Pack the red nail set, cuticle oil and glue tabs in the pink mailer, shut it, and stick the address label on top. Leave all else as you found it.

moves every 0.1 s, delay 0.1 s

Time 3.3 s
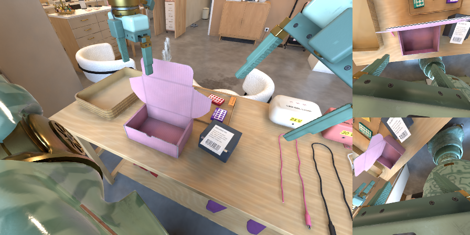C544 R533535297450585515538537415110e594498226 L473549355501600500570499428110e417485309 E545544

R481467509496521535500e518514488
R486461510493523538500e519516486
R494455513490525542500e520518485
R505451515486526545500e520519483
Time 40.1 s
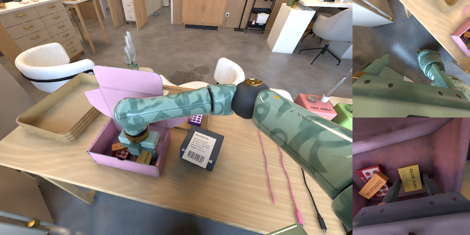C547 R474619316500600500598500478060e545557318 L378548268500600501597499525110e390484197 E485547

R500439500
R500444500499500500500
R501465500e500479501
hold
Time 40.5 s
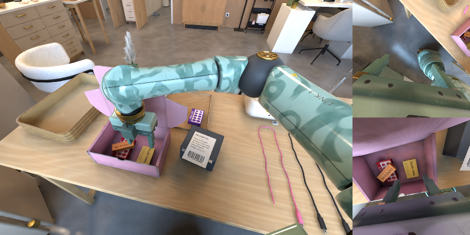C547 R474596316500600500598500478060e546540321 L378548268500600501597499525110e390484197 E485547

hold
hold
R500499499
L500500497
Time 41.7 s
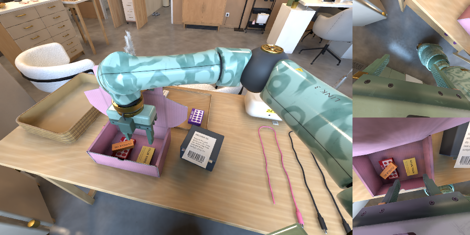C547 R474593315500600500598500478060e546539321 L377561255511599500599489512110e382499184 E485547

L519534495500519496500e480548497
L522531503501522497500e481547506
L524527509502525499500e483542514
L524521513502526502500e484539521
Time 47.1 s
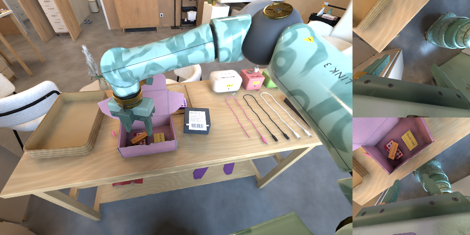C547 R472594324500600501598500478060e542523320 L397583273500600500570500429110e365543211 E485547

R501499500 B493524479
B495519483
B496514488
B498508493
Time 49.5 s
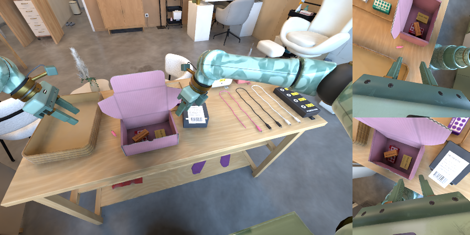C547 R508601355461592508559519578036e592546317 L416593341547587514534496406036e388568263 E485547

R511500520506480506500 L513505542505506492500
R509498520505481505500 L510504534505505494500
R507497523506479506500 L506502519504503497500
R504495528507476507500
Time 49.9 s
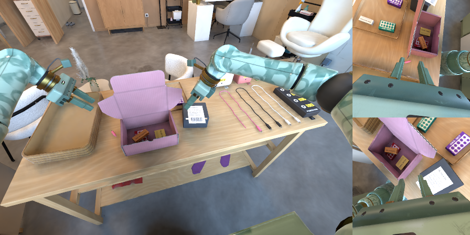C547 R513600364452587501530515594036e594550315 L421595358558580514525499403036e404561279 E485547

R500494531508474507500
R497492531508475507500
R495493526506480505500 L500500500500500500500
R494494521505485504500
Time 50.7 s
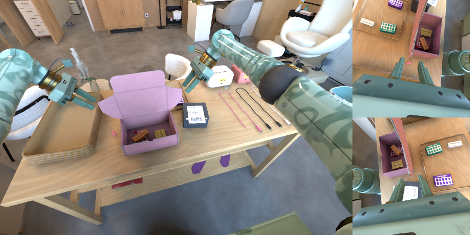C547 R511596385441579484474500597036e563550323 L421596359558580515525500403036e406560280 E485547

hold
hold
hold
R499499500
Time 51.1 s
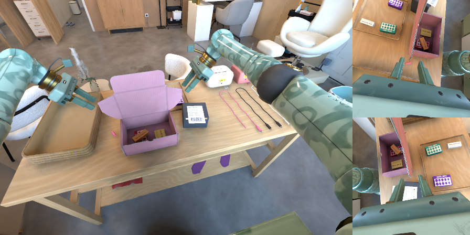C547 R511596385442580484474500597036e561550323 L421595359558580515525500403036e405560280 E485547

R500498500 L500499499
R500498500
hold
hold
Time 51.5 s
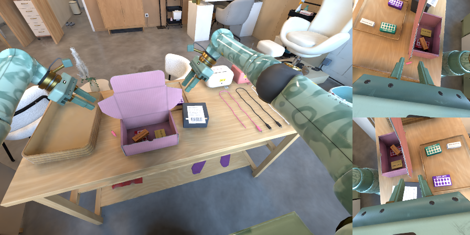C547 R510595385442580485474500597036e561549323 L421595359558580515525500403036e405560280 E485547

hold
R491509496500499500496 L506507502500499500497
R482518494500499500492 L512514504500499500495
R481521494500500500500 L514517504500499500500
R485519495 L513516504500499500497
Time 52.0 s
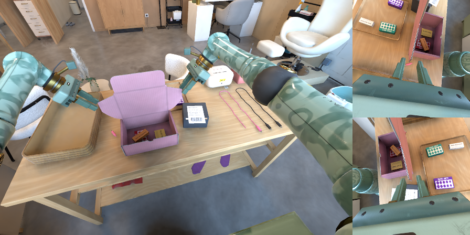C547 R506599384442580484473500596028e558551323 L423598360558580515526500403031e407561281 E485547

R491512497 L513515503
L512514502
L507509501
hold
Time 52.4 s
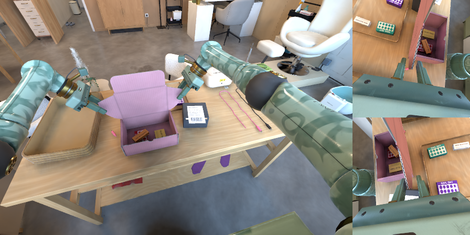C547 R502605383442580484474500597028e555554322 L429605361558580516527500404028e410564282 E485547

hold
R500499499500500500472 L500499499500500500472
hold
hold
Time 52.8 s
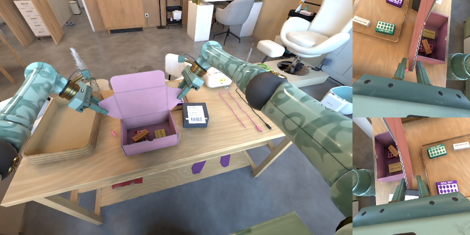C547 R502605383442580484474500597026e555554322 L429606362558580516527500404010e411564282 E485547

hold
hold
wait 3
R501500499
L501499499
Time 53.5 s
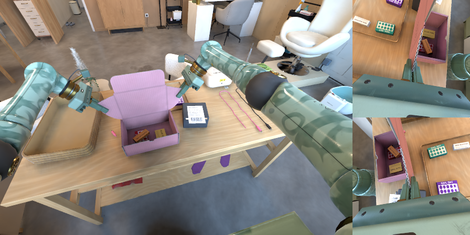C547 R502605383442580484474500597002e555554322 L429606362558580516527500404002e411564281 E485547

hold
L501499499500500500500
hold
R501500500500501500500 L500499499500499500500
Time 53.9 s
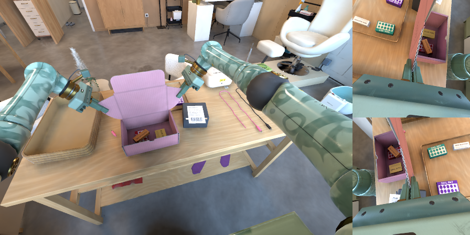C547 R502605383442580484474500597002e556554322 L429606361558580516527500404002e410565281 E485547

R501500497500507500500 L501500497500493500500
R502500494501514499500e550508497 L502500495500487500500
R502500490501519500500 L504500491500482500500
R501500487500524500500 L506500489500476501500
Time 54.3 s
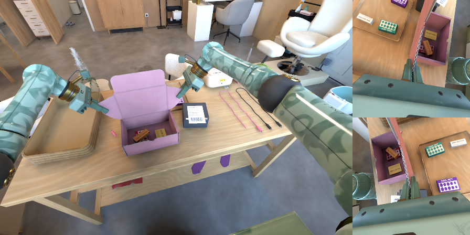C547 R503605382441580491484500599002e567556322 L430606360556580522536500407002e407570277 E485547

R500500485500527500500 L507500488500473500500
R499500484501527501500 L509500488501473500500
R497500485502527501500 L510500489502473501500
R496501485502526501500 L511501490502473500500
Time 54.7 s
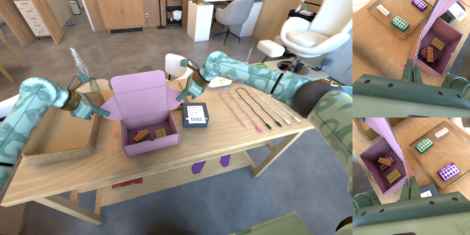C547 R503605376441580515523499597002e587556317 L433606356544579543569501427002e398582263 E485547

R494501485502526501500 L512501492502473500500e505517486
R492502485502526502500 L513501493503473500500
R491503485503525502500 L515503493505474500500
R490504486505524503500 L515504493506475500500
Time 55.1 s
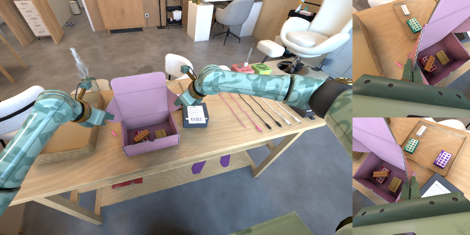C547 R501605370451577541561497579002e592555315 L437606352522577560593503462002e399589256 E485547

R489505487506523504500 L516504494508477500500
R488507487508523506500 L517506494510478500500
R488508487510521507500 L517507495512479500500
R488509488510519508500 L517509495513481499500
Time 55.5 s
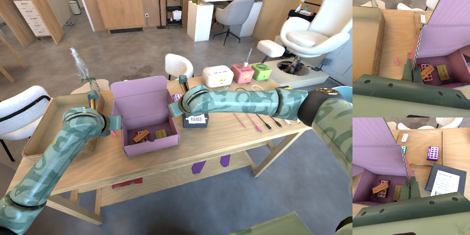C547 R498607365467568565587495549002e587563315 L442608349495568573600504502002e409599252 E485547

R489510489512515508500e478530493 L515510495515485499500
R491512489514512508500e482530490 L514512495517489500500
R493514489516507508500e487529487 L512514495518493502500
R495516490518502506500e493524487 L510515494519499504500
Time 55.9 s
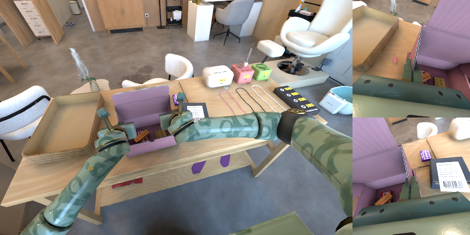C547 R495611361481550584598502521002e578577312 L446612346473550582595498532002e421607246 E485547

R497516492518496502500e499514490 L507515494517505507500
R500515494517492498500e504506494 L504515495514510510500
R500512495513491496500 L504512496509510509500
L505507498504507505500
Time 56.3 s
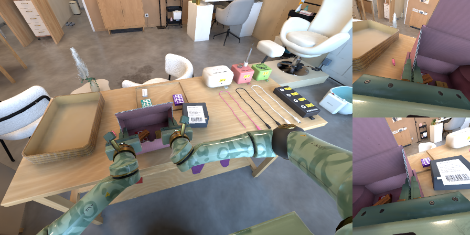C547 R496617358477523595597504523002e578585307 L447618344470524593595498531002e416609238 E485547

hold
hold
R495502498499498497518
R496501498
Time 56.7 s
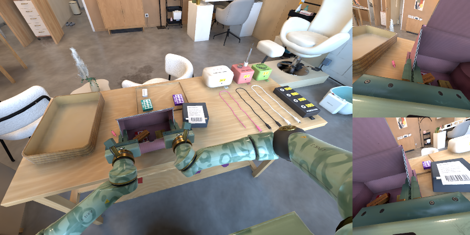C547 R497618358475518595597501526002e579585306 L447619343472518594596500528002e414608237 E485547

hold
R501499497
R505496481
R510492465e514507490
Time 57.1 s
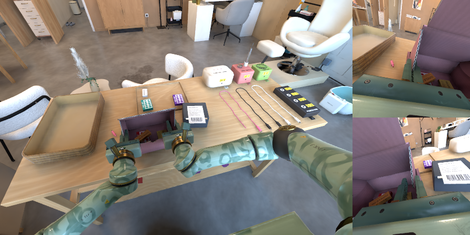C547 R496618356474519595596500527021e579585306 L448619343475518595597500526002e414608237 E485547

R517490461499499498500e519504489
R523490468497499496500e525498491
R532492494492497492500e534478500
R536494520488495488500e539457510
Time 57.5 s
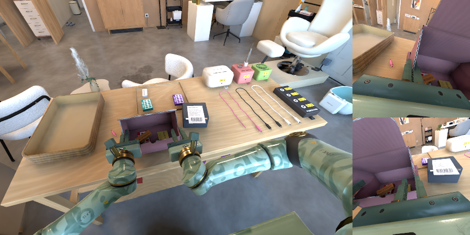C547 R503615342473522594596498529020e587586302 L449619343476519595597500524002e413608237 E485547

R523490539485492484500
R505485547485490482503
R493477541486487482500
R490471528488483483506
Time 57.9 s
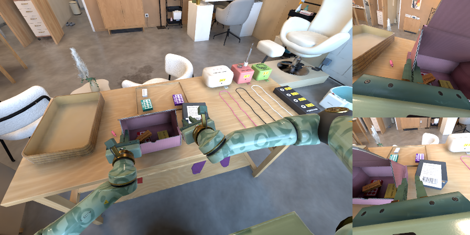C547 R512610355470547583590484541023e598566308 L449619343476518595597500525002e413608237 E485547

R491466514490480485500e500450512
R492465504491478485507
R491464499491477485500
R491463498491476486506
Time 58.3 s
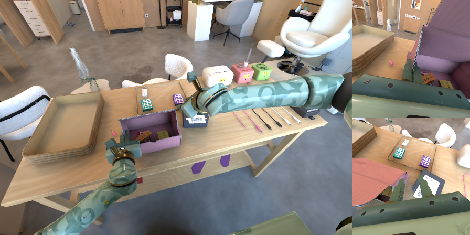C547 R508597363463566565569473567036e598546314 L449619343476518595597500525002e414608237 E485547

R491464496491476486500
R489467495492477486507
R480473491492478485500
R471480487492479483507
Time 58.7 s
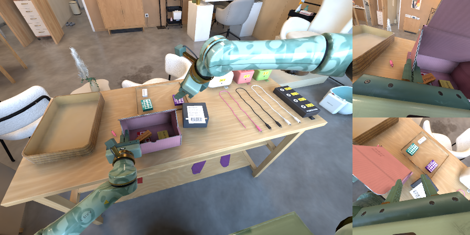C547 R503581362459581542535472589049e594530316 L449619343476518595597500525002e413608237 E485547

R461491484493481482500
R454500481494483482507
R451504480495484483500
R451504480495485483507
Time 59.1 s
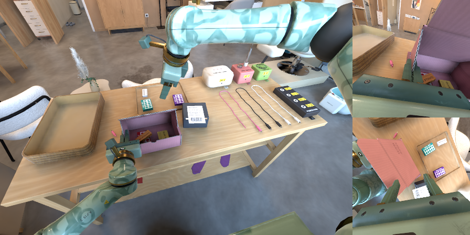C547 R487576355473594522501477597063e571521321 L449619343476518595597501525002e414608237 E485547

R452504480495485483500
R455503482496486484500
R472502488498492491500
R490501496
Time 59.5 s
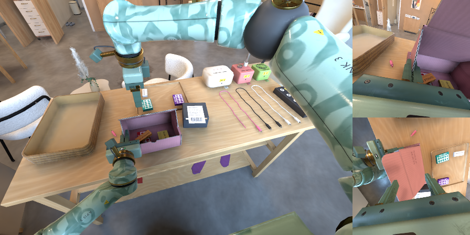C547 R467578347495599511474488596070e538520319 L449619343476518595597501525002e414608237 E485547

R501500500500500500500
hold
hold
R508496499
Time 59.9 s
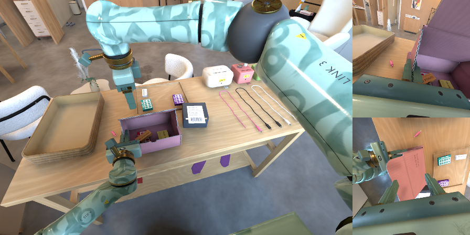C547 R464578345497599510471490595070e534521318 L448619343475518595597501525002e414608237 E485547

R517495497
R514507496
R505521496498500500500
R501526494497500499500e499512503
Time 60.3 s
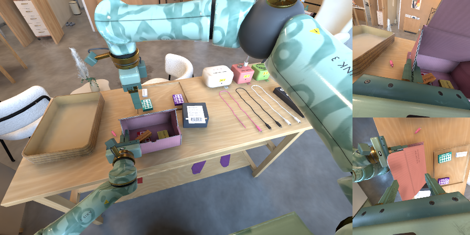C547 R469578344497599510472489595070e539520319 L448619343475518595597501525002e413608237 E485547

R501525493496500499500e498511502
R502524495496500499500
R501525498496500499500
R500525501497500499500
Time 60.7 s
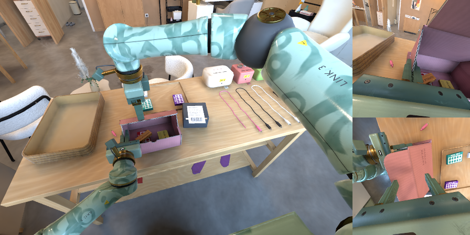C547 R469589342498600504471495596070e539526320 L448620344476518595597501525002e414608237 E485547

R499523504497500499500
R498520507497500498500
R498517509
R498515508503500501500
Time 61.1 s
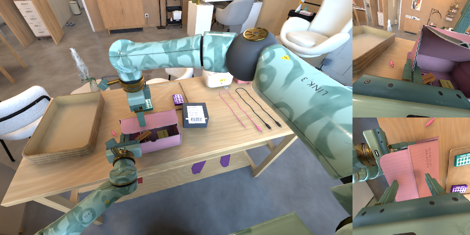C547 R469598343501600498471503596071e536533320 L448620344475518595597501525002e414608238 E485547

R499513507508501502488
R499509507513501504500
R498506509518500505487
R498503508519500505500
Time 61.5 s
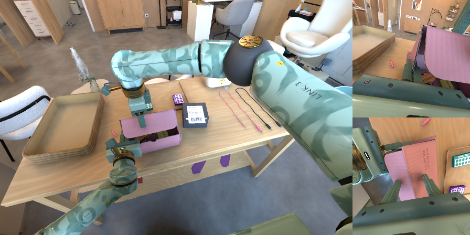C547 R468603345498600506472493596059e537535321 L448620344475518595597501526002e414608238 E485547

R498502508518500505489e509490501
R498501508516500505500
R498500508515500505500
R499500505510500503500
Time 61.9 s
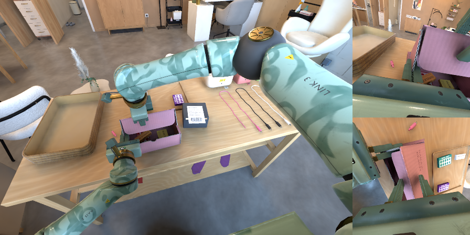C547 R468604348491595531473468591040e541531322 L448620344474518595597501526002e414608238 E485547

hold
hold
R500500503501500500490
hold
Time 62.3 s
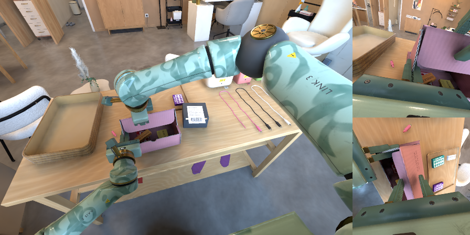C547 R467604349489592539474460588040e542531322 L448620344474518595597501526002e414608238 E485547

L501502498499501500500
hold
hold
hold
L501502498499501500516
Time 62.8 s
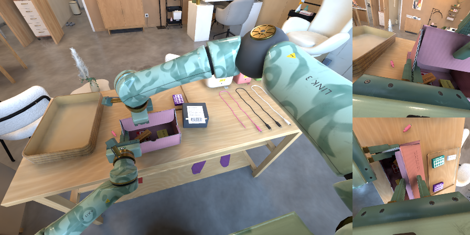C547 R467605349489592538474460588030e541531322 L448620344474518595596501526002e414608238 E485547

hold
L501500498
L502498495
L506495479
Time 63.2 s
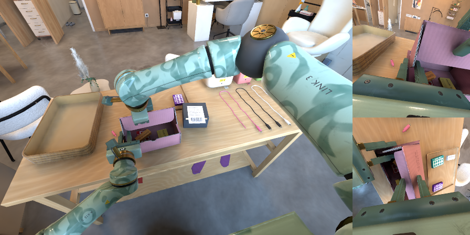C547 R467604349489591539474459588031e542531322 L448620343475519595597501526018e414608237 E485547

R500501499501500501500 L508491462e495506475
R502506495507500502500 L502489457497501502500e488502473
R503511492514500504500 L492489462492502505500
R503515490518500506500 L475489472487503509500
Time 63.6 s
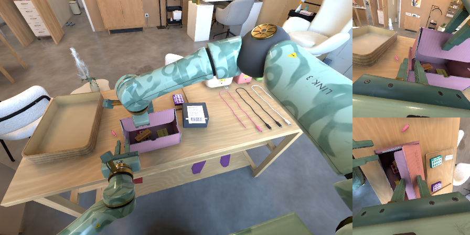C547 R468606348487588546475452584030e542531322 L450616328476522594597504524018e411609228 E485547

R503517490519500506500 L461489481482504513500e462480490
R502518491520500506500 L459488491479505514500e463477502
R501518492517500505500 L466488500479507514500e470477511
R501512494501499500500 L479491506483513510500
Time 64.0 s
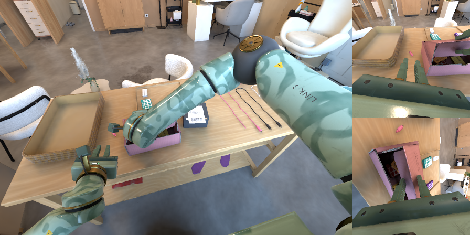C547 R469613345480570569480428567031e540535322 L435612321477542588595527512018e398602224 E485547

R502505495484500495503 L491494509486519504500
R502501494476500493500 L497495511487522501500
R503501492474500492512 L500495513487523501497
R503502489475500493500 L502495515487523501500
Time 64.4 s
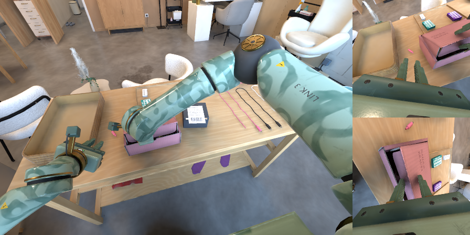C547 R470615342485584552476446581045e541535322 L432609325497559581592534478017e384589229 E485547

R504502487477500494521 L504495517487523501500
R504505485482500495500 L504495517487523501500
R504508486487500496518 L505495517487523500500
R503512489491500497500 L505494517487523500500
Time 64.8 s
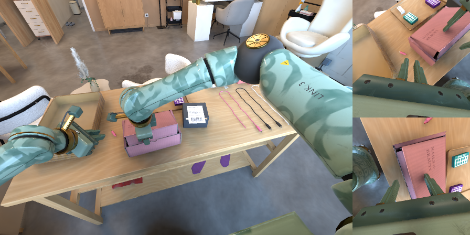C547 R471616336493597524472475593080e542535322 L433607332521573564577528443015e378577238 E485547

R502514494494500498500 L505494516487523501500
R502516496 L505494516487523501500
R501516498 L504494516487523501497
R501510499 L504494515487523501500
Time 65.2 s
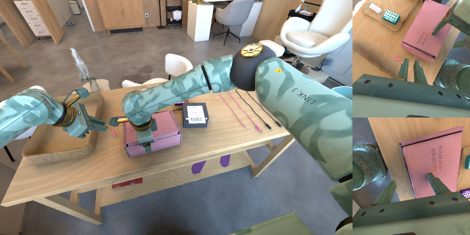C547 R472622334495598517472482594084e541539322 L435605339538584539552515416015e381569252 E485547

R500503500500500500503 L503494513488521501500
L502495508492513500500
hold
hold
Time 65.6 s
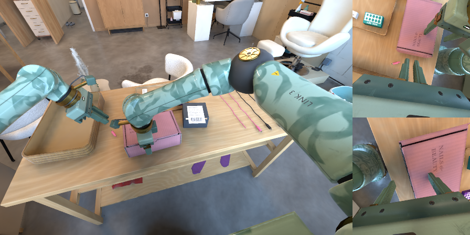C547 R472624334495598517472482594086e540541321 L436603344545588516529502404012e389563267 E485547

hold
hold
R501500500
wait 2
R500502499
R500504499
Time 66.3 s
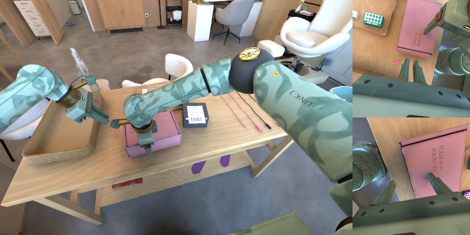C547 R472624334495598517472482594087e541541322 L436603344544588516529503404012e390563267 E485547

hold
hold
hold
R500503499
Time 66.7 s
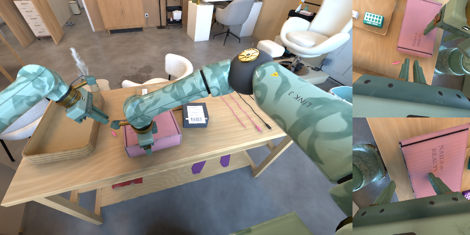C547 R472625334495598517472482594087e540541322 L436603344544588516529503404012e390563267 E485547

R500505499
hold
hold
hold
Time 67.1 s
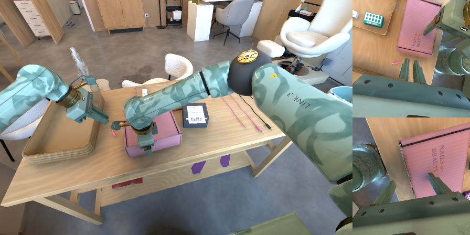C547 R472626334495598517472482594087e540542322 L436603344544588516529503404012e390563267 E485547

R500503499
R500505499
hold
hold
hold
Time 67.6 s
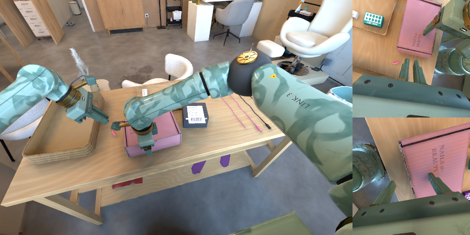C547 R472626334495598518472481594087e540542322 L436603344544588516529503404012e390563267 E485547

R501486499
R502468500e504475501
R511462504504501500500e513468502
R524467508510503501493e524471503
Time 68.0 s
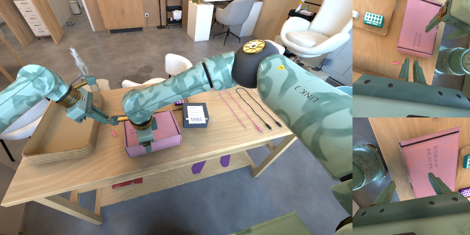C547 R473618334495598518472481594087e541537322 L436603344544588516529503404012e390564267 E485547

R540480514516506503500e534476503
R551492519521507503485
R557498520524508503500
R558499520525508504485
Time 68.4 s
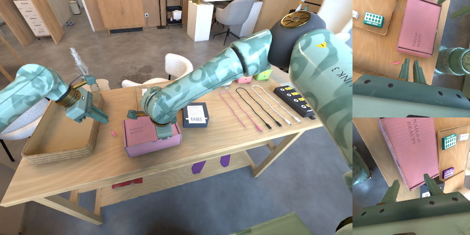C547 R491610341494590544481456588065e555526323 L436602344544588516529503404012e390563267 E485547

R555501518525507504500e544521500
R553503517525508504496e551541498
R551506517524508504500e550551492
R547507515523507503500e546552486
